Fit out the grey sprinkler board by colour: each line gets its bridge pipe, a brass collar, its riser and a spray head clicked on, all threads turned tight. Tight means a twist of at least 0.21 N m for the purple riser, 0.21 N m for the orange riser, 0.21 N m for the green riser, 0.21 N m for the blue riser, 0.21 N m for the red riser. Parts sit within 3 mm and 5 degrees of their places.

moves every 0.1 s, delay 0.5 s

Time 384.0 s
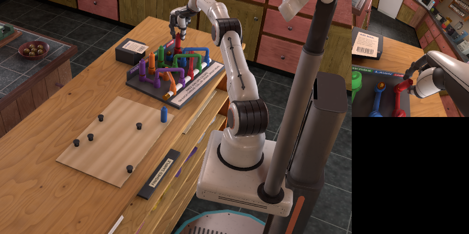C541 R517773731500600500446500584002t508549677i537582679m509563599r486559588l469557579e561694606

Rt509509498
Rt505500500i497500500
Rt503497499i499503499
Rt502496499i499504499
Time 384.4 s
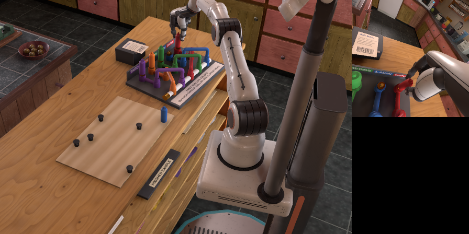C541 R517774731500600500446500584010t517544677i527587679m509563599r486559588l469557579e561694606

Rt496497499i503502499
Rt488500500i511500500
Rt481506500i516495500
Rt483509500i516492500
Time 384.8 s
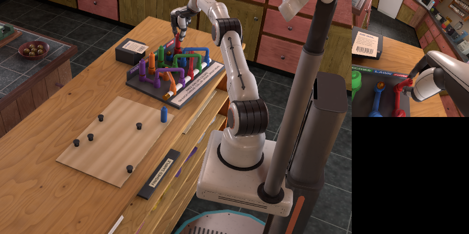C541 R517774731499600500446500584013t524542677i522589679m509563599r486559588l469557579e561694606

Rt492509500i508491500
Rt501509500i500491499
Rt506510499i494490498
Rt508506500
